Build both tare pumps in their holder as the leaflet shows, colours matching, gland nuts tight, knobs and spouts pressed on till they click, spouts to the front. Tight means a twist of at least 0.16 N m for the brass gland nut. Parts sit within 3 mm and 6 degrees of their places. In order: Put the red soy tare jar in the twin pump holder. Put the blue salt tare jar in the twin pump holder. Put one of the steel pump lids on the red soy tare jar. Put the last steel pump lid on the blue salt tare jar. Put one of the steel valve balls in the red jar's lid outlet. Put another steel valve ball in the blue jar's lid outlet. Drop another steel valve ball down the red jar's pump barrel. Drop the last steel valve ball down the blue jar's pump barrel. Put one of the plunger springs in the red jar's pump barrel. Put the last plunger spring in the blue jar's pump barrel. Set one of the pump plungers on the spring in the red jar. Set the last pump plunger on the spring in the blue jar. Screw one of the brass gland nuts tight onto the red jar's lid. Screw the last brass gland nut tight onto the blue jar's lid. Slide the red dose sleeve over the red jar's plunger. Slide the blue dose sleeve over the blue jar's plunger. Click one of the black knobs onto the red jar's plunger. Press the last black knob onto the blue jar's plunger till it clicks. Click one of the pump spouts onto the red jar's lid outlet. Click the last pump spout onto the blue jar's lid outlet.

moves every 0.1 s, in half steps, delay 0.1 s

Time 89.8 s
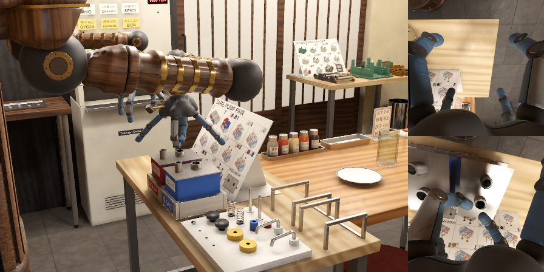C517 R477618622501600500518499598024t500478663i646500657m500522663r354500658e522547528 L435611704501600499407502536176t500598679i597500679m500402679r402500679e331536689

R517474397499502498500e536494425
R517486394e533498420
R516498392496500498500e529504418
R516506392e525504415
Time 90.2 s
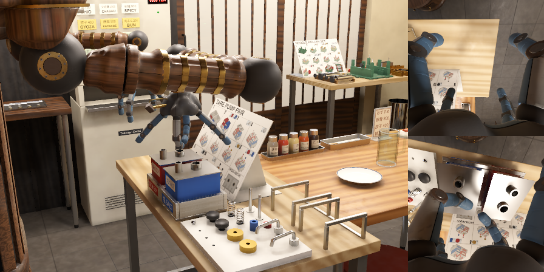C517 R481615600503600501518499598024t500478663i646500657m500522663r354500658e530546509 L435611704501600499407501536176t500598679i597500679m500402679r402500679e331536689

R515514393496500498500e523508409
R516522395e518512408
R517532397497500499500e510516408
R515542401498500497500e508516408
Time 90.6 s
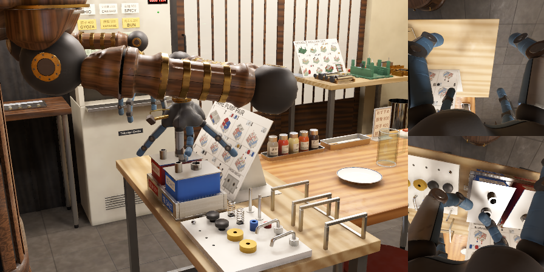C517 R485620577505600500518499598024t500478663i646500657m500522663r354500658e535549488 L435611704501600499407502536176t500598679i597500679m500402679r402500679e331536689

R513554409
R512564417
R509576431498500497500
R507586447
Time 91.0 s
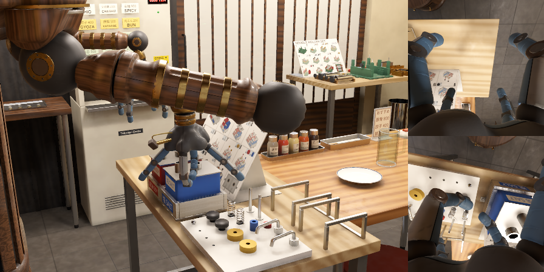C517 R488634560507600499518499598024t500478663i646500657m500522663r354500658e534556469 L435611704501600499407502536176t500598679i597500679m500402679r402500679e331536689

R505578468e489532476
R502562484499500498500e492524496
R500534493e497512502
R498510497e498506501
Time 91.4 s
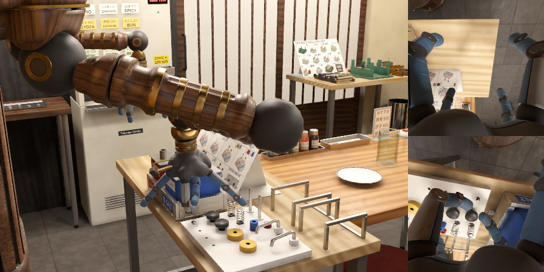C517 R489648555508600498518500598024t500478663i646500657m500522663r354500658e532561466 L435611704501600499407501536176t500598679i597500679m500402679r402500679e331536689

hold
hold
R499520498
R499540498
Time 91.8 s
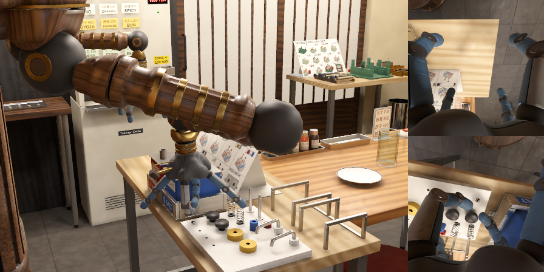C517 R489649555508600499518500598024t500478663i646500657m500522663r354500658e531562466 L435611704501600499407501536176t500598679i597500679m500402679r402500679e331536689

R499544498
R501536497
R498528497
R499518498
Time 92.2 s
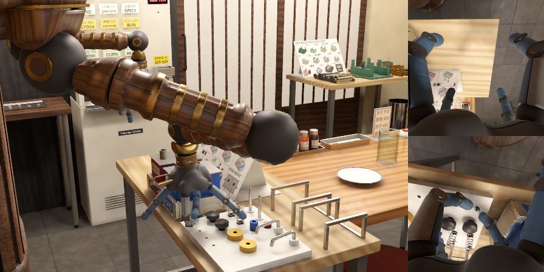C517 R488658555508600498518500598024t500478663i646500657m500522663r354500658e530567466 L435611704501600499407501536176t500598679i597500679m500402679r402500679e331536689

R499510498
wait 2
Rt500503500m500498500
Rt500505500m500495500
hold
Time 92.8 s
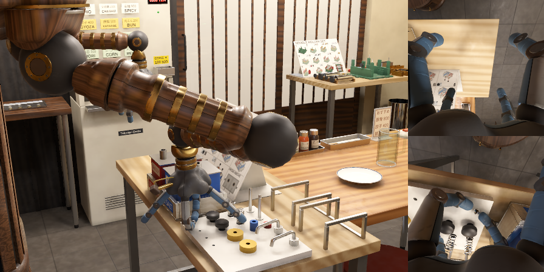C517 R488659555508600499518500598021t500480663i646500657m500521663r354500658e530568466 L435611704501600499407501536176t500598679i597500679m500402679r402500679e331536689

Rt500505500m500495500
Rt500505500m500500501
Rt500505500m500501500
Rt500499500m500499500
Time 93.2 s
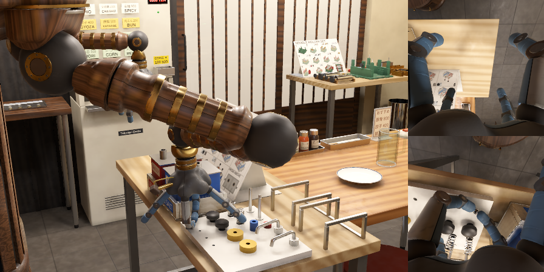C517 R488659555508600499518500598011t500486663i646500657m500517663r354500658e530568466 L435611704501600499407501536176t500598679i597500679m500402679r402500679e331536689

R501500497t500500499i496500504m500496498r504500503
Ri493500506r506500505
Ri493500506r507500505
Rr506500505
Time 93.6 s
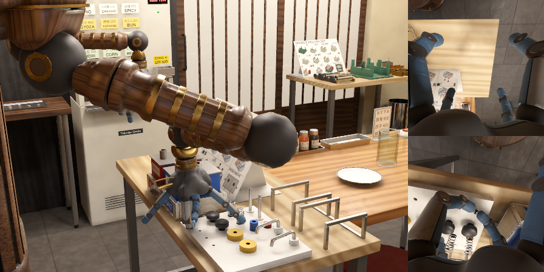C517 R489659555508600499518500598010t500486662i642500661m500516662r358500661e530568466 L435611704501600499407501536176t500598679i597500679m500402679r402500679e331536689

Ri495500504r505500504
Rr504500503
Rr505500504
hold
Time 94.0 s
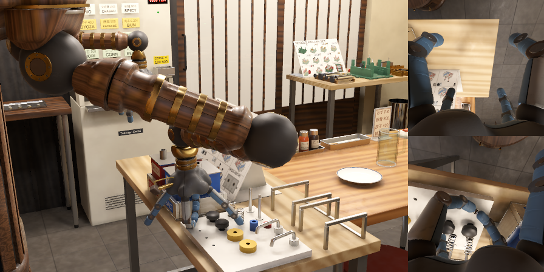C517 R489659555508600499518500598010t500486662i636500666m500516662r365500666e530568466 L435611704501600499407501536176t500598679i597500679m500402679r402500679e331536689

hold
R499488498
R499474498
R499462498
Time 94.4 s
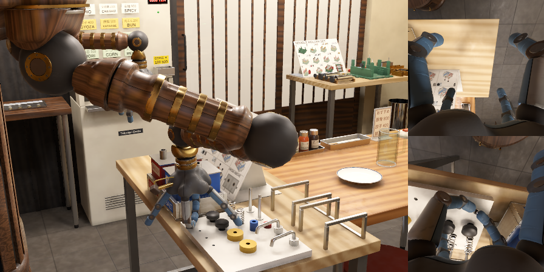C517 R488658555508600499518500598010t500486662i636500666m500516662r368500668e530567466 L435611704501600499407501536176t500598679i597500679m500402679r402500679e331536689

R499450498
R499430503
R500414507499500503500e514456510
R500410522501500504500e516450523
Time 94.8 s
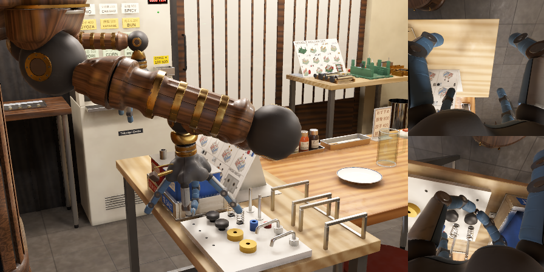C517 R488645556508600499518500598010t500486662i636500666m500516662r368500668e532560466 L435611704501600499407501536176t500598679i597500679m500402679r402500679e331536689

R503414539501500504500
R503426558501500504500
R503438573501500504500
R503454583501500504500
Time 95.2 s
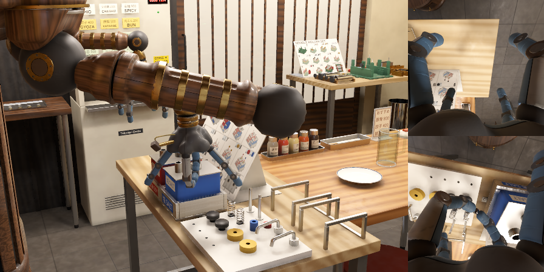C517 R489627566504600500518500598010t500486662i636500666m500516662r368500668e534553477 L435611704501600499407501536176t500598679i597500679m500402679r402500679e331536689

R503468587
R504480591501500504500e493490587
R504490591e492490580
R503498575504500502500
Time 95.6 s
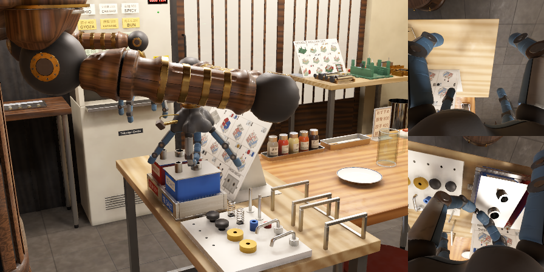C517 R490621586501600499518501598010t500486662i636500666m500516662r368500668e533550495 L435611704501600499407501536176t500598679i597500679m500402679r402500679e331536689

R501502555
R502500528503500501500
hold
hold
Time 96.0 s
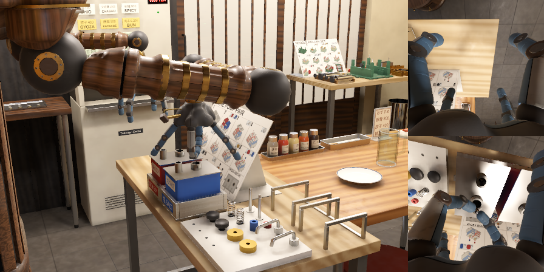C517 R491621597500600499518501598010t500486662i636500666m500516662r368500668e532551501 L435611704501600499407501536176t500598679i597500679m500402679r402500679e331536689

R498500497
hold
hold
R499510498
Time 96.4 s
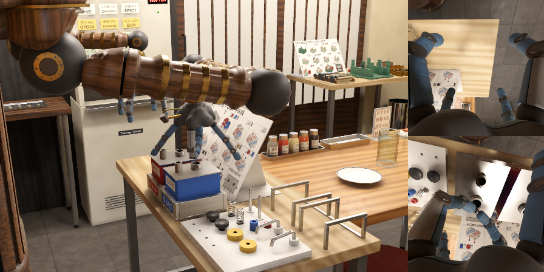C517 R490621597500600500518500598010t500486662i636500666m500516662r368500668e532551501 L435611704501600499407501536176t500598679i597500679m500402679r402500679e331536689

R499520498
R499522498
R499518498m500499500r501500500
R498512497r501500500
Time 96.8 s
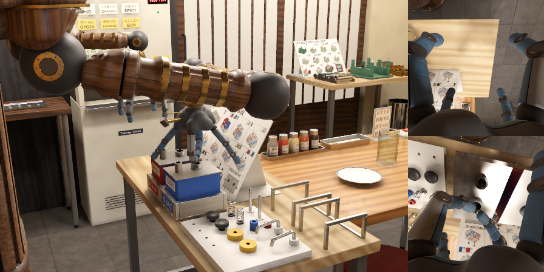C517 R490626597500600500518500598010t500486662i636500666m500516662r368500668e531554501 L435611704501600499407501536176t500598679i597500679m500402679r402500679e331536689

Rt500499500m500501500r499500500
R501498497t500498500m500501499
Rt500497500m500502499
Rt500496500i502500499m500503500r499500499
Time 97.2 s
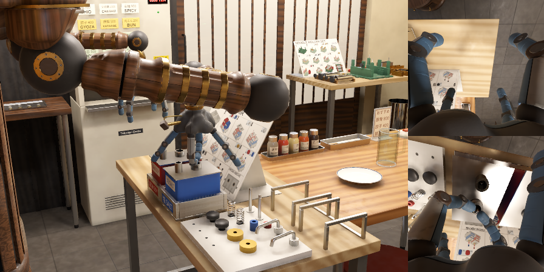C517 R490627597500600500518500598012t500484663i636500666m500517662r366500668e531554501 L435611704501600499407501536176t500598679i597500679m500402679r402500679e331536689

Ri506500495r495500496
Ri507500494r490500492
R498496497i505500496r491500492
R498480497i509500492r493500494e502484506
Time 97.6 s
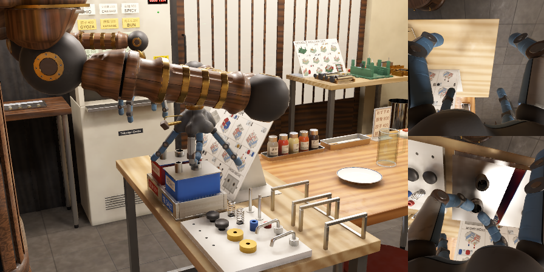C517 R490627597500600500518500598019t500481663i639500664m500519662r360500663e531554501 L435611704501600499407501536176t500598679i597500679m500402679r402500679e331536689

R499462498i505500496r496500496
R499456498i504500496r497500497
R499464498i503500497
R499478496i502500498
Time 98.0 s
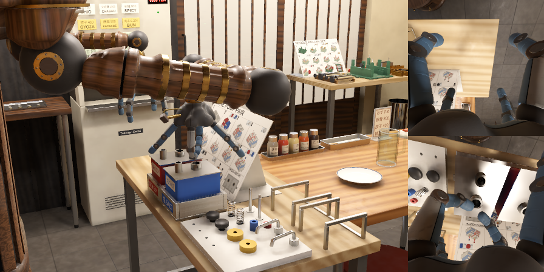C517 R490619597500600500518500598019t500481663i644500659m500519662r355500658e532549501 L435611704501600499407501536176t500598679i597500679m500402679r402500679e331536689

R499492496
hold
hold
Rt500496503i498500501m500504503r501500501
Rt500477514i490500508m500523514r509500508
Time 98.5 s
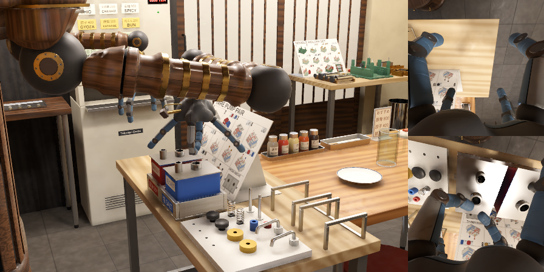C517 R490618597500600500518500598019t500481663i646500658m500519663r355500657e532549501 L435611704501600499407501536176t500598679i597500679m500402679r402500679e331536689

R499498498t500448520i478500515m500549519r522500515
Rt500433515i470500518m500571514r531500519
Rt500440502i474500514m500564503r527500514
Rt500460495m500544496
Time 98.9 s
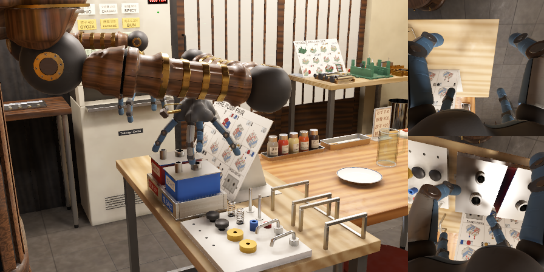C517 R490618597500600500518500598139t500419684i621500674m500578684r379500674e532549501 L435611704501600499407501536176t500598679i597500679m500402679r402500679e331536689

Rm500521496
Rt500492498
hold
Ri499500500
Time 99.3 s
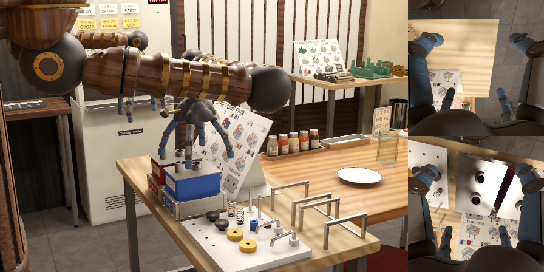C517 R490618597500600500518500598195t500390679i611500679m500609679r390500679e532549501 L435611704501600499407501536176t500598679i597500679m500402679r402500679e331536689

R508494487500502500500t500510500i494500500m500495500r506500500
R528484467500504500500t500513500i488500500m500489500r512500500
R546478447500506500500t500511500i489500500m500489500r512500500e515484439
R560480432500510500500t500507500i489500500m500489500r511500500
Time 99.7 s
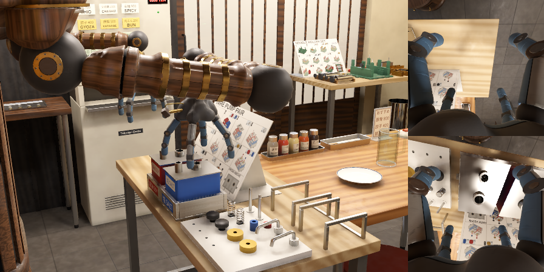C517 R495616593500600500520500598180t500401679i601500679m500601679r399500679e534547494 L435611704501600499407502536176t500598679i597500679m500402679r402500679e331536689

R566490426500510500500t500505500i489500500m500489500r511500500
R568504425500510500500t500504500i490500500m500489500r511500500
R561528430500510500500t500505500i490500500m500489500r511500500e499512421
R552552441498510501500t500507500i489500500m500489500r511500500e495522436
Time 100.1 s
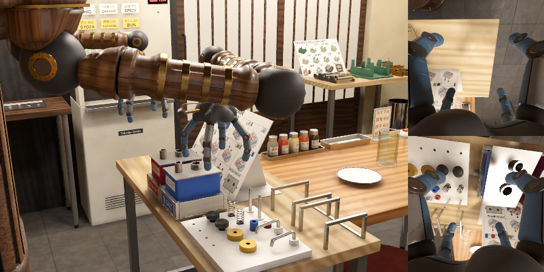C517 R509615577500600501527499596160t500408679i588500679m500588679r413500679e535548474 L435611704501600499407501536176t500598679i597500679m500402679r402500679e331536689

R540574456497510499500t500508500i489500500m500489500r511500500e491536455
R524588472499510498500t500508500i489500500m500489500r512500500e489544473
R510586486t500508500i489500500m500489500r512500500e489544488
R503572493501504497500t500509500i489500500m500489500r512500500e490538500
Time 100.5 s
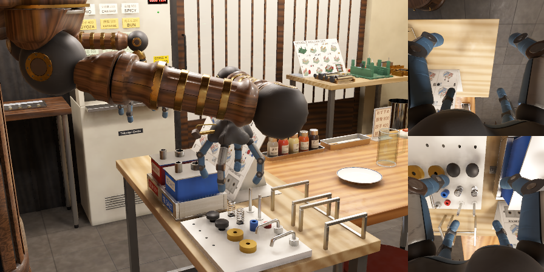C517 R517634569499600500534500594134t500419679i573500679m500573679r428500679e533557466 L435611704501600499407501536176t500598679i597500679m500402679r402500679e331536689

R499546496t500509500i488500500m500488500r512500500
R498518497500500500500t500509500i488500500m500488500r512500500
Rt500510500i488500500m500488500r512500500
R499498498t500512500i487500500m500487500r512500500
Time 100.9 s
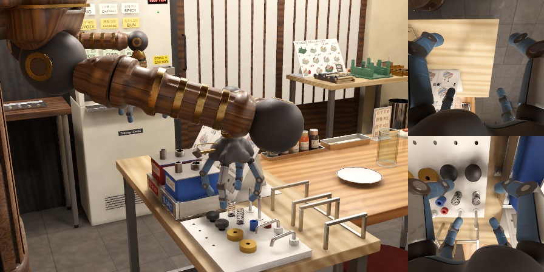C517 R517641569500600500535500594111t500429679i561500679m500560679r441500679e532560466 L435611704501600499407501536176t500598679i597500679m500402679r402500679e331536689

Rt500512500i487500500m500487500r513500500
Rt500512500i487500500m500487500r513500500
Rt500512500i487500500m500487500r513500500
Rt500513500i487500500m500487500r513500500
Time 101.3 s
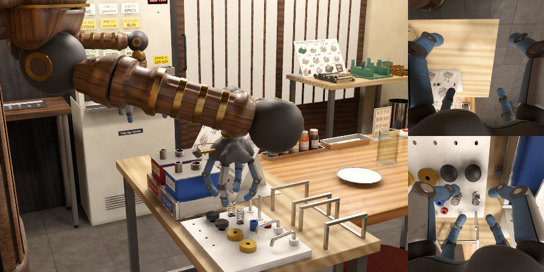C517 R517641569500600500535500594081t500445679i546500679m500545679r456500679e532560466 L435611704501600499407501536176t500598679i597500679m500402679r402500679e331536689

Rt500513499i486500499m500487499r512500499
Rt500513499i493500499m500493499r506500499
Rt500512500i494500500m500494500r505500500
Rt500511500i497500500m500497500
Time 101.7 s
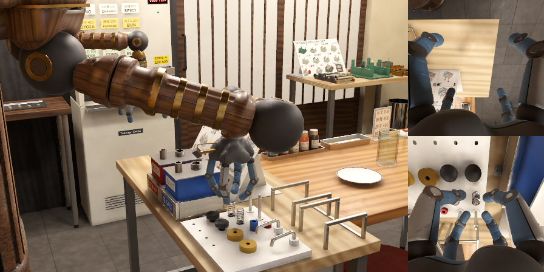C517 R517641569500600500535500594051t500461678i532500679m500532679r468500679e532560466 L435611704501600499407501536176t500598679i597500679m500402679r402500679e331536689

Rt500500499i494500498m500494498r505500498
Rt500501500i499500500m500499500r501500500
Rt500502500
Rt500504500i497500499m500497499r503500499
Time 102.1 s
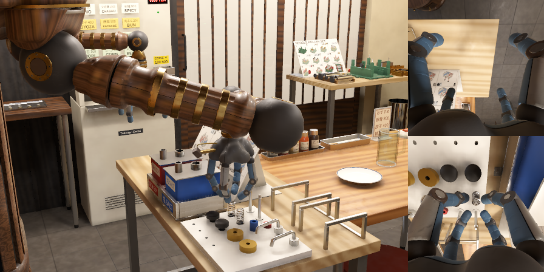C517 R517641569500600500535500594042t500466678i529500678m500529678r471500678e532560466 L435611704501600499407501536176t500598679i597500679m500402679r402500679e331536689

Rt500501500i499500500m500499500r502500500
Rt500501500r500501500
Rt500502499i497500499m500497499r503500499
Rt500501500i500500501m500500501r500500501
Ri499500500m500499500r501500500
Rt500501500i497500499m500497499r503500499
Rt500500501i501500500m500501500r499500500
Rt500502499i497500498m500497498r503500498
Rt500501501i502500501m500502501r498500501
Rt500501500i499500500m500499500r501500500
Rt500502499i498500499m500498499r502500499
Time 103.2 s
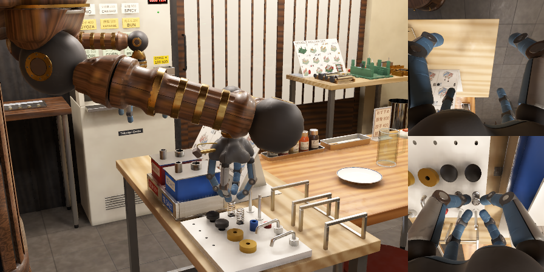C517 R517641569500600500535500594033t500473678i526500678m500526678r474500678e532560466 L435611704501600499407501536176t500598679i597500679m500402679r402500679e331536689

Rt500501500i502500501m500502501r498500501
hold
R501510497i503500501
R499530498
R499538498
R499532498
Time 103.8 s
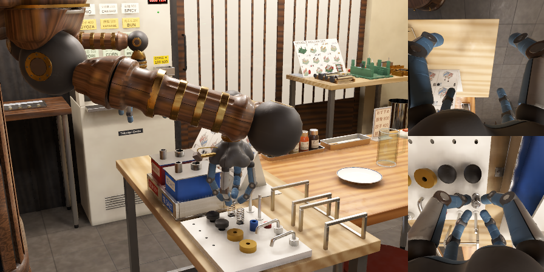C517 R517646569500600500535501594035t500472679i528500679m500528679r472500679e531563467 L435611704501600499407501536176t500598679i597500679m500402679r402500679e331536689

R498518497
R498506497
hold
hold
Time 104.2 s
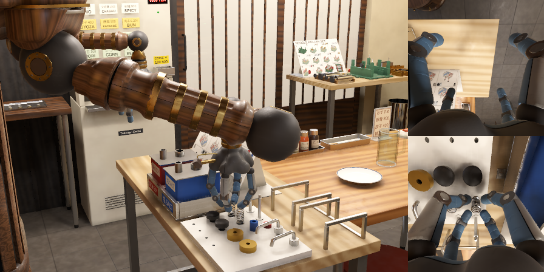C517 R517649569500600500535500594035t500472679i528500679m500528679r472500679e531565467 L435611704501600499407501536176t500598679i597500679m500402679r402500679e331536689

Rt500505500i495500500m500494500r506500500
Rt500511500i489500500m500488500r512500500
Rt500512500i488500500m500488500r512500500
Rt500502499i496500498m500495498r505500498
Rt500504497i493500496m500491495r508500495
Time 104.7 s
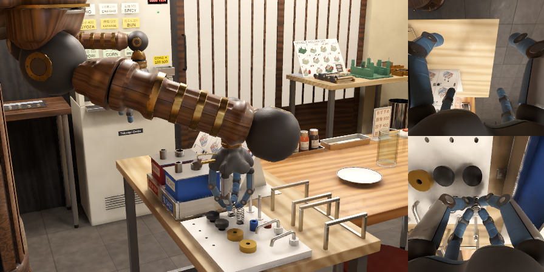C517 R517649569500600500535500594019t500481680i520500680m500520681r481500680e531565467 L435611704501600499407501536176t500598679i597500679m500402679r402500679e331536689

Rt500507495i490500493m500487492r512500492
Ri492500496m500490495r509500495
Rt500505498i494500497m500493496r507500497
hold
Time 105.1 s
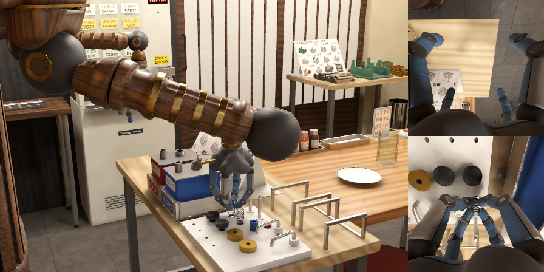C517 R517649569500600500535500594017t500481678i519500678m500518679r482500678e531565467 L435611704501600499407501536176t500598679i597500679m500402679r402500679e331536689

R501498497
R501488497t500505497r507500496
R499472498e507482503
R499456498e508476502
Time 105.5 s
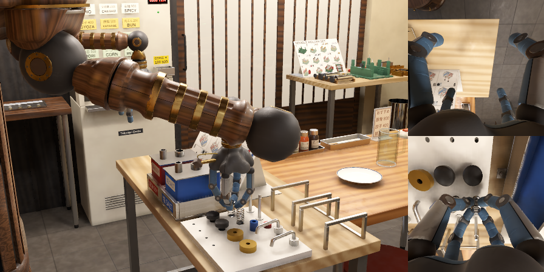C517 R517647569500600500535500594018t500481678i519500678m500519679r481500679e531563466 L435611704501600499407501536176t500598679i597500679m500402679r402500679e331536689

R497446499503500501500e507476496
R495432503507500503500e505476494
R491414511508500504500e509468499
R481406522508500504500m499492496e511464512
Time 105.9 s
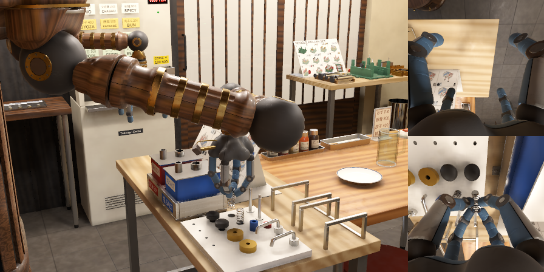C517 R516634570499600503535498594018t500481678i519500678m500519679r481500678e533557465 L435611704501600499407501536176t500598679i597500679m500402679r402500679e331536689

R473408535508500504500t500506497i492500496m499491495r509500496e510470525
R465418548508500504500t500507497i491500496m499489495r510500495e508476540
R457430558508500504500t500508496i491500495m500489494e507482553
R449442568511500505500e503488565
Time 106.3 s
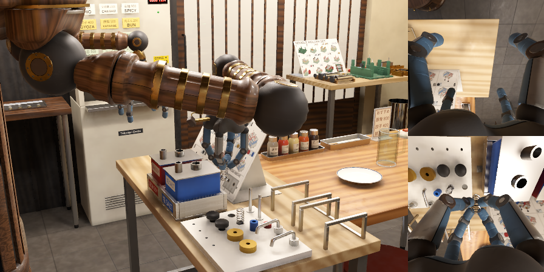C517 R510615579496600509535493593017t500481678i519500678m500519679r481500678e535551473 L435611704501600499407501536176t500598679i597500679m500402679r402500679e331536689

R446456573511500505500e501492569
R443468577511500505500e497498574
R442476578511500505500e494500577
R440484579509500503500
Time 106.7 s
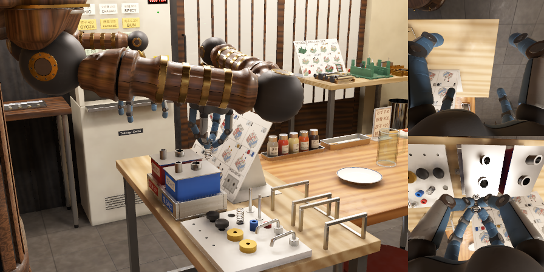C517 R498606596493598516535488593017t500481678i519500678m500518678r481500678e534549489 L435611704501600499407501536176t500598679i597500679m500402679r402500679e331536689

R441492581509500503500
R441502581511500505500e481516576
R440510579511500505500e479516572
R448516569511500502500e478522563
